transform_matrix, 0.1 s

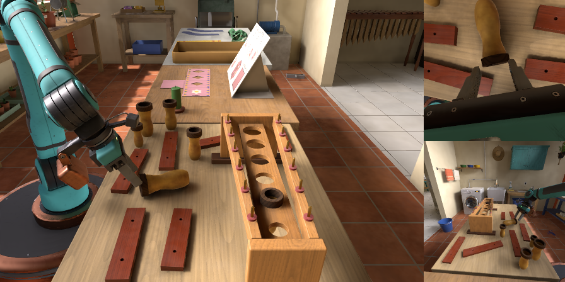R 439 -408 65, 43 14 -89, 29 -96 -1, 51. Camera 582 -1049 506, 7 87 -48, 100 -8 0
matrix: 0.853 0.287 0.435 0.439 0.252 -0.958 0.138 -0.408 0.456 -0.008 -0.890 0.065; gripper: 0.051

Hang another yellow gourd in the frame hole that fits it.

matrix: 0.854 0.287 0.434 0.441 0.255 -0.958 0.133 -0.408 0.454 -0.003 -0.891 0.062
